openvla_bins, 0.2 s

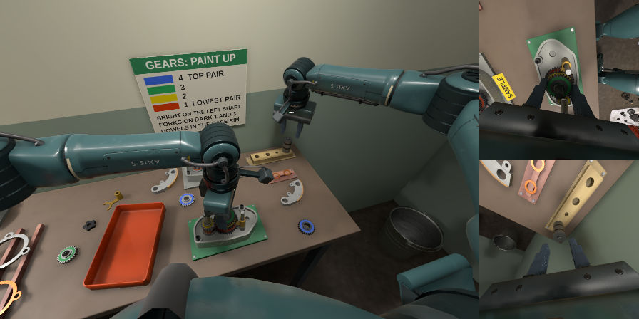R 169 -93 661, 11 56 82, -89 -31 33, 39. L -34 129 472, 0 72 69, -18 68 -71, 46. Base. Camera 497, 0 -72 -69

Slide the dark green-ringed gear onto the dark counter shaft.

128 128 128 128 128 128 91 128 128 128 128 128 128 141 128 128 128
